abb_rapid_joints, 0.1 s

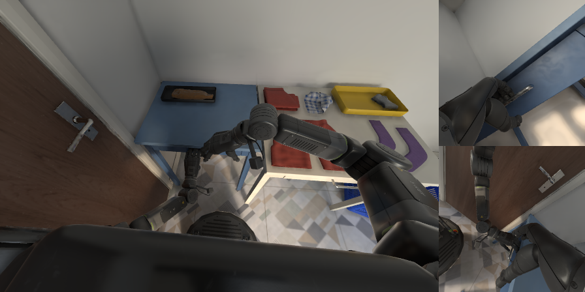R joints 62 30 -72 119 72 -67 -12, 332 25 903, 5 0 -100, -4 100 -1, 96, tips 15 -12 123, 21 105 125, 4 106 125, -13 106 122, -27 103 103. L joints 4 17 -44 67 -119 -55 143, 465 155 679, 89 0 -46, -46 1 -89, 40, tips 15 -18 125, 21 -75 125, 4 -72 125, -13 -76 121, -27 -78 109. Torso joints 296. Base. Head 5 55. Camera 84 8 1373, 54 5 -84, 9 -100 0
T_ROB_R: MoveAbsJ [62.2,29.7,-71.5,118.8,71.9,-67.5,-11.5], vmax, fine, tool0;
T_ROB_R: g_MoveTo 96.0;
T_ROB_R: Set_thumb [14.8,-12.4,122.6];
T_ROB_R: Set_index [21.0,104.7,124.6];
T_ROB_R: Set_middle [4.0,106.5,125.3];
T_ROB_R: Set_ring [-12.7,106.5,121.9];
T_ROB_R: Set_little [-27.4,102.6,103.2];
T_ROB_L: MoveAbsJ [3.6,17.4,-44.0,67.1,-118.8,-54.9,142.6], vmax, fine, tool0;
T_ROB_L: g_MoveTo 40.5;
T_ROB_L: Set_thumb [14.7,-17.8,124.6];
T_ROB_L: Set_index [20.8,-74.6,124.9];
T_ROB_L: Set_middle [4.3,-71.9,124.8];
T_ROB_L: Set_ring [-12.6,-75.6,121.3];
T_ROB_L: Set_little [-27.4,-78.0,109.5];
Set_torso [295.8];
Set_base [0.0,0.0,0.0];
Set_head [5.0,54.9];

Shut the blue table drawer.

T_ROB_R: MoveAbsJ [62.0,29.8,-71.6,119.0,71.7,-67.4,-11.5], vmax, fine, tool0;
T_ROB_R: Set_thumb [14.9,-12.6,123.5];
T_ROB_R: Set_index [21.0,105.9,123.9];
T_ROB_R: Set_middle [4.1,106.7,125.2];
T_ROB_R: Set_ring [-12.6,106.4,122.0];
T_ROB_R: Set_little [-27.8,104.6,101.9];
T_ROB_L: MoveAbsJ [2.9,17.9,-43.3,69.4,-118.5,-54.3,140.9], vmax, fine, tool0;
T_ROB_L: g_MoveTo 55.0;
T_ROB_L: Set_thumb [14.8,-17.8,124.6];
T_ROB_L: Set_index [20.9,-76.7,125.9];
T_ROB_L: Set_middle [3.2,-98.7,123.3];
T_ROB_L: Set_ring [-12.6,-75.0,121.3];
T_ROB_L: Set_little [-27.6,-77.4,109.5];
Set_base [0.3,0.0,0.0];
